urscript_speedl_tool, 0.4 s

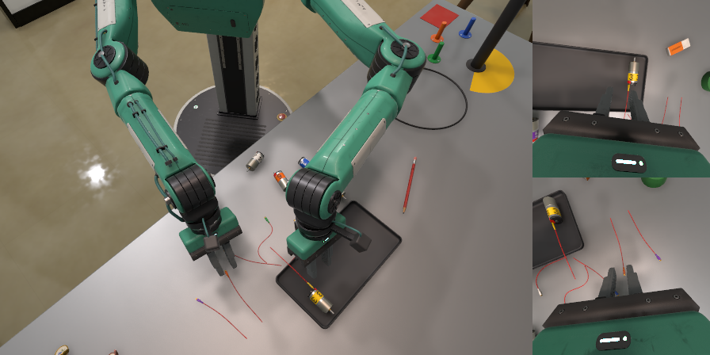R -88 767 231, 25 87 -42, -84 -2 -54, 20. L 107 732 221, 14 94 -29, -77 -8 -64, 31. Camera 814, 0 86 51, 100 0 0

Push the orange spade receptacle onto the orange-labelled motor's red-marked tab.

speedl(in_tool([0.000, 0.000, 0.000, 0.00, 0.00, 0.00]), a=5) # right
rq_move(208) # right
speedl(in_tool([-0.185, -0.095, -0.087, -0.23, -0.05, 0.13]), a=5) # left
rq_move(183) # left
